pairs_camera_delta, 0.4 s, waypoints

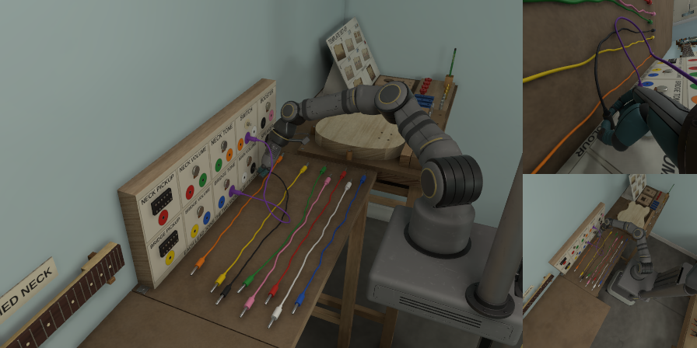R 1 -5 1433, -35 50 79, -38 70 -61, 2, tips 15 27 90, 15 47 93, 5 37 53. Base. Camera 797, -2 -84 -53

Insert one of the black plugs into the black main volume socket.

position x=-11 y=-3 z=+4 rotation rx=+0.1 ry=+0.0 rz=+0.1 grip=-2 thumb thumb_x=+3 thumb_y=+24 thumb_z=-15 index index_x=+6 index_y=-23 index_z=-19 middle middle_x=+0 middle_y=+0 middle_z=+0 | base forward=+0 left=+0 turn_left=+0.0
